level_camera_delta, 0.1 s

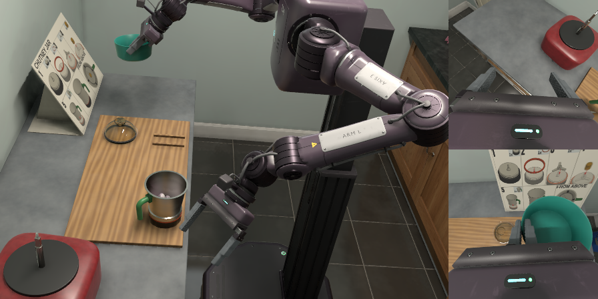R -229 861 1666, -66 75 -5, -8 0 100, 7. L 38 884 831, -55 71 -44, -62 0 79, 110. Base. Camera 1148, 6 60 80, 99 -10 0

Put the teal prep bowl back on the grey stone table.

R477500550508509504493 L500500500 B500500500
